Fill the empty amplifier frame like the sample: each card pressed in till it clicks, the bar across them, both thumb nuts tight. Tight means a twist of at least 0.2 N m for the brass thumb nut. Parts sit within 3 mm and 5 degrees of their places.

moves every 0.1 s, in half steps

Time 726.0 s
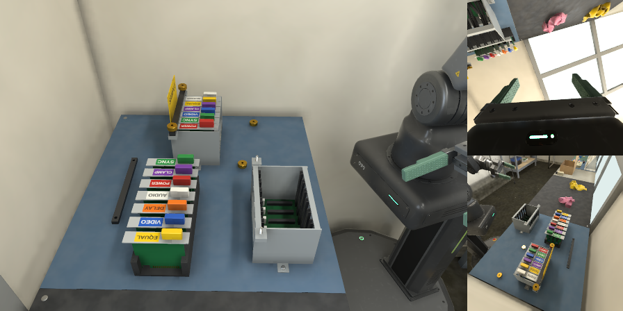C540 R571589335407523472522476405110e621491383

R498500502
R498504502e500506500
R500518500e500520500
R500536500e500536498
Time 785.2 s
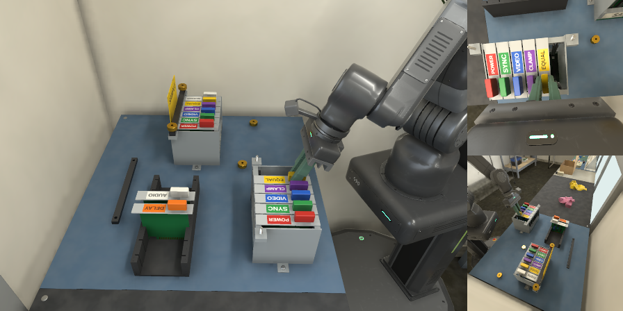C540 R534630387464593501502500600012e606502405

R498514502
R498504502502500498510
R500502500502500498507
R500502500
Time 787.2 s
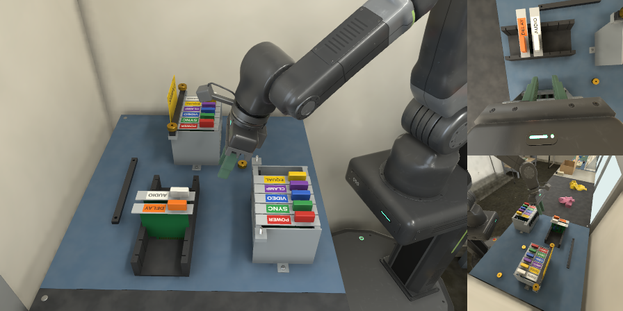C540 R493619381467594501502500600028e586507398

R399500485
R404504487500500500500
R414510487
R443518491
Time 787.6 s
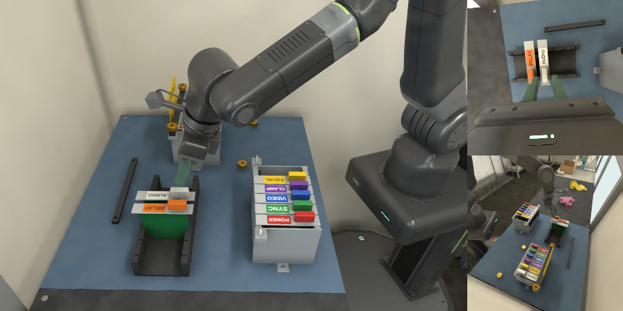C540 R473621378467594501502500600028e570515393

R475524497
R496518501
R500510502
R502504500
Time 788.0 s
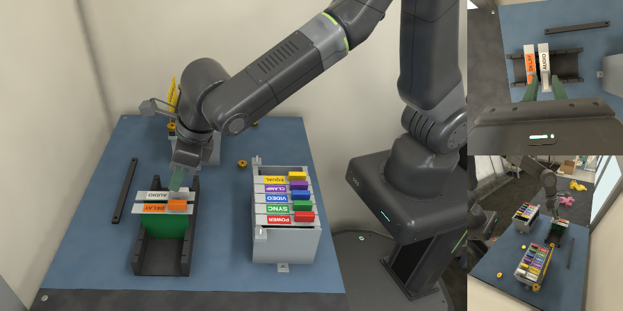C540 R471625378467594501502500600028e566517391

hold
hold
R502498502
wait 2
R502498502
R504498501
hold
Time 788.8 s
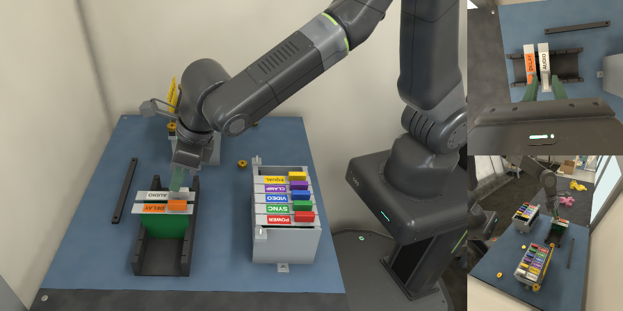C540 R471625378467594501502500600028e566517391

R502498502
hold
hold
R502514500
R502532500
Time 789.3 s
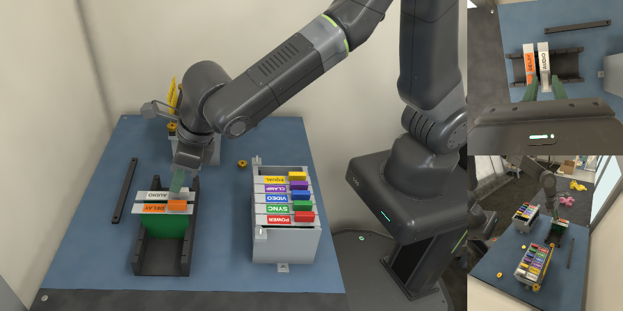C540 R471627378467594501502500600028e565518391

R502540502
R502534502
R502518502
R502506500
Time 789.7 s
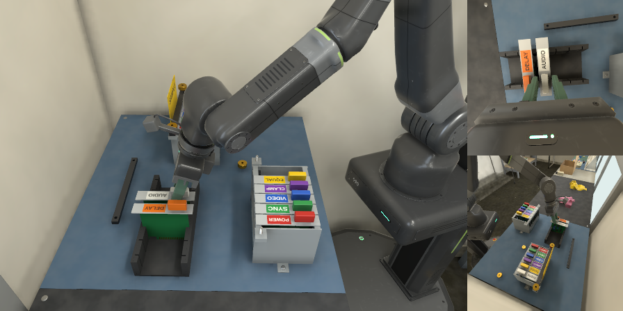C540 R471633378467594501502500600028e562520390

hold
R502498500498500500472
hold
R502500502
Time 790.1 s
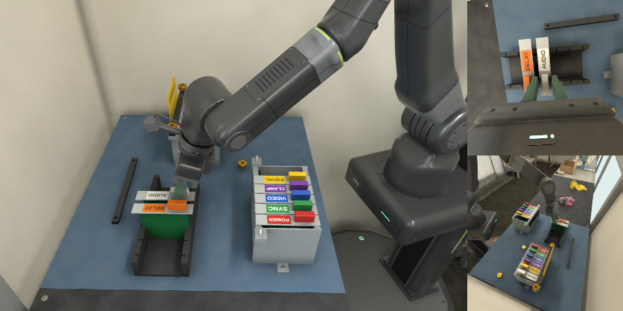C540 R471633378467594500502500600028e562520390

hold
hold
hold
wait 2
R500480502
